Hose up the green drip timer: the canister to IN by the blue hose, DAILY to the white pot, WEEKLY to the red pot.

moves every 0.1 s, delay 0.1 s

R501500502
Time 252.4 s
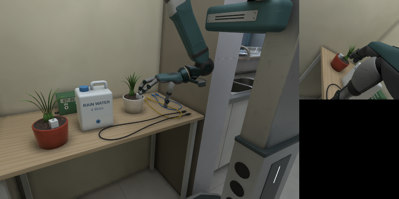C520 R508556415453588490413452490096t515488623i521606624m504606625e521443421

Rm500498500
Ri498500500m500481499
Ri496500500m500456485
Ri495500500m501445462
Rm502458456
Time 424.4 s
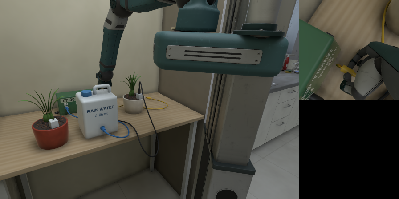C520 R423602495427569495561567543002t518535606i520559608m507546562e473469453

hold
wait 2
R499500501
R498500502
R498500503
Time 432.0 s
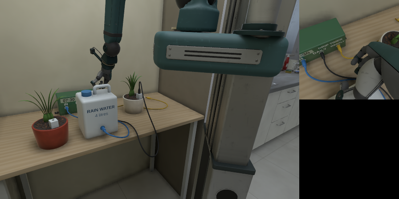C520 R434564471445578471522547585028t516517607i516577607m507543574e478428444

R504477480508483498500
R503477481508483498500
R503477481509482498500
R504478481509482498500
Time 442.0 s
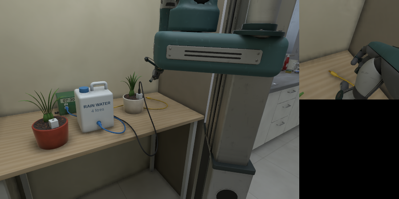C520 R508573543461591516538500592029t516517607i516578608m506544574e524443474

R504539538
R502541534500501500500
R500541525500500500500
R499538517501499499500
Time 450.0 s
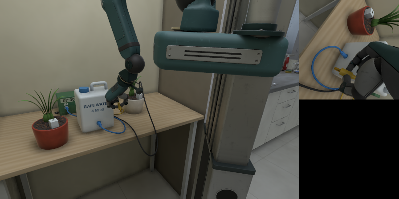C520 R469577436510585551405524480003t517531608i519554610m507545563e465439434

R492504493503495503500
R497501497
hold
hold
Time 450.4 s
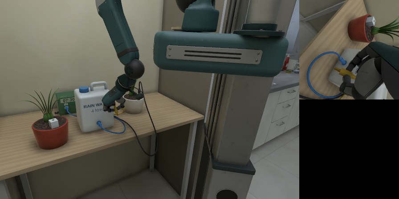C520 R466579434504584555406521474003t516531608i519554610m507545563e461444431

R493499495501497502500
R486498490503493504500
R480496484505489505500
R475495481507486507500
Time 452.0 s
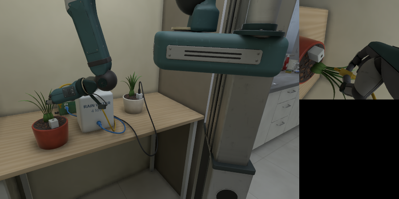C520 R412560410435543563429496430003t516531608i519554610m507545563e451447400

R486516495
R496516497
R501510498
R501504499500500500500
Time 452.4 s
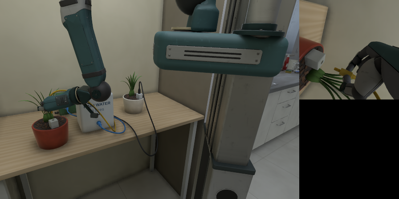C520 R407566408431537562431494428003t516531608i519554610m507545563e449456398

hold
R500500500
hold
R500503500t497511493
R501509500
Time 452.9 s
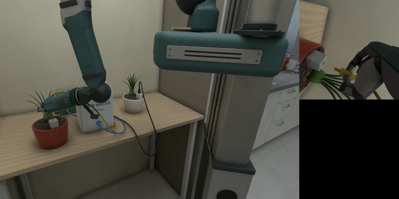C520 R407567408431537562431494428003t516531608i519554610m507545563e449457398

R501512500
R500510500
R500508499
R500506499
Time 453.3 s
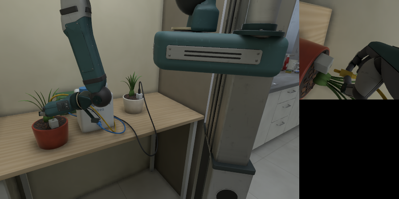C520 R407571408431537562431494428003t514531608i519554610m507545563e448461398

R500505500
R500505500
R500505500
R500505500499500500500
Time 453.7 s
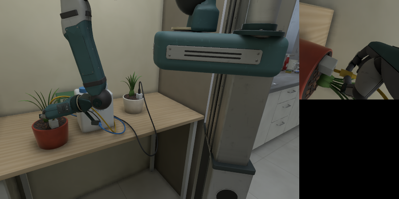C520 R407573408431537562431494428003t514531608i519554610m507545563e448464398

R501505500
Rt502511493i506476474
hold
hold
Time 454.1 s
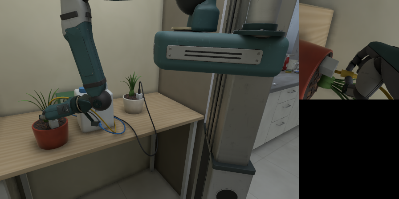C520 R407574407431537562431493428002t512532608i519554609m507545563e448465398

R501499501
R501496501
hold
R500497500
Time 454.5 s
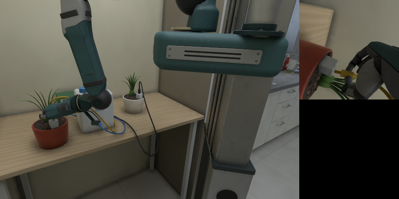C520 R407573408431538562431494428003t512532608i519553609m507545563e448464398

Rt504510494
hold
hold
R500499500497501502500
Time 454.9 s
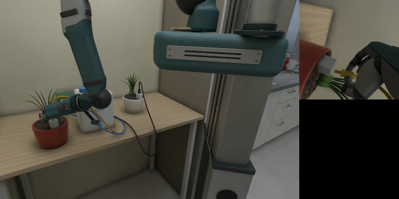C520 R407572408431538562431494428003t513531608i519553609m507545563e448463398

R500499501493502503500
R500499501491503504500
R500498501491503504500
R500498500493502503500
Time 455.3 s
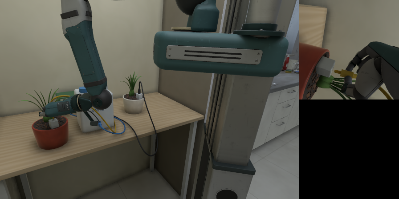C520 R407572408432541561429484431003t513531608i519553609m507545563e448464398

R500499500495501502500
R500502500
R500505501
R500506501500500500500
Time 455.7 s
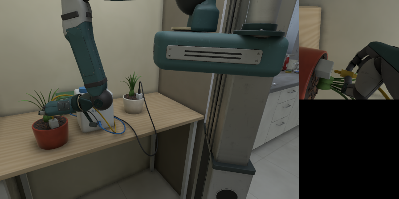C520 R407572408432543559429478434003t513531608i519553609m507545563e448465399

R500505500
R500504500
R500505500
hold
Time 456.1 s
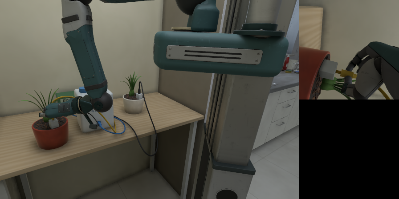C520 R407574408432543559429478434003t513531608i519553609m507545563e448467399

Rt504511494
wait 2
R501504500t505516491i507474470
R501507501t506517491i507473469
R501509501
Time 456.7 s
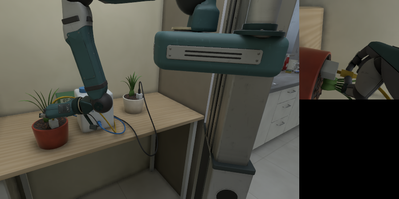C520 R407575408432543559429478434003t513531608i519553609m507545563e448467399

R502509501
R502510501
R502511502t506520485i506474477
R502510502
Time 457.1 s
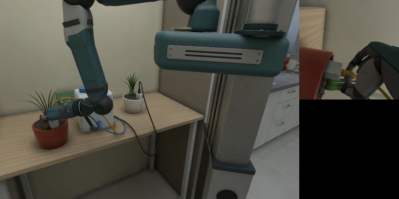C520 R407577408432543559428478434003t513532608i519554609m507545563e448470399

R503509502500500499500
R503509502
R503509502
hold
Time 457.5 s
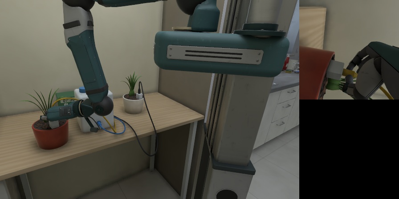C520 R407578408432542560428478434001t512534607i519556610m507545563e448471399

hold
R501503501500500500500
R500499500
R500497500
R500497500
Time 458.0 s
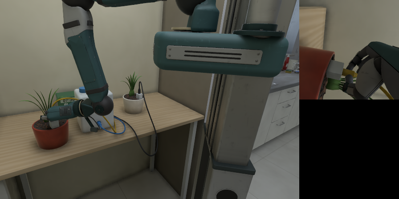C520 R408577409432543560428478434001t513534607i519556610m507545563e448470399

hold
hold
R500500500500500500500
hold
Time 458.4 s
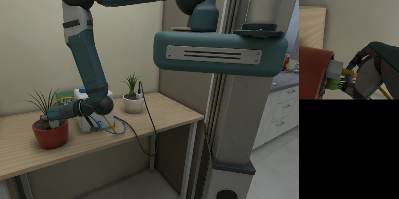C520 R408577409432542560428478434001t514534607i519555610m507545563e448470399

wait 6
R500499500t504516491i504479485
R500498500t501504498i501493497
R500498500500500501500t500499500i500501500
R500497499t500496500i500503500
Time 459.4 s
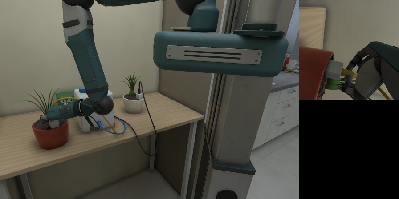C520 R408577408432542560428478434002t513533608i519556610m507545563e448470399

R506491493500499500500t500494501i499506499m500500501
R514484486500497500500t501484499i498519497m500499505
R521476482497497498500t500481506i497528506m500500506
R525472482494498494500t500482509i497523509m500500506
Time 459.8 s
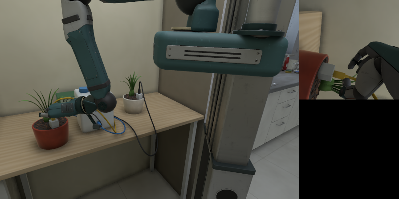C520 R412572405430542558430478432020t514522608i518569609m507544566e448467397

R524473488491500491500t500490508i498512508m499500506
R520477495489503488500
R516480501488505487500t501499501i500499501m500499503
R514481505488507487500i500499500m500499502
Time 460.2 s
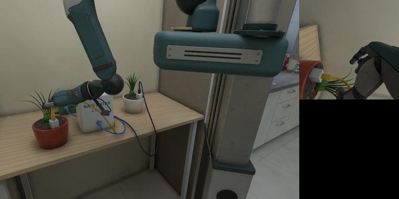C520 R421562401438559552426479436042t514508617i515586618m506544573e450451395

R512482508488508488500t501500500
R510482510488509488500
R509483512489510488500
R508483513489510488500
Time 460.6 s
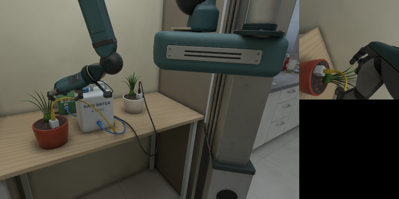C520 R427555404457577547416484448041t515508617i515585618m506543574e456432398

R508484513489511488500
R508484513489511488500
R508484513490512489500
R508484513490512489500
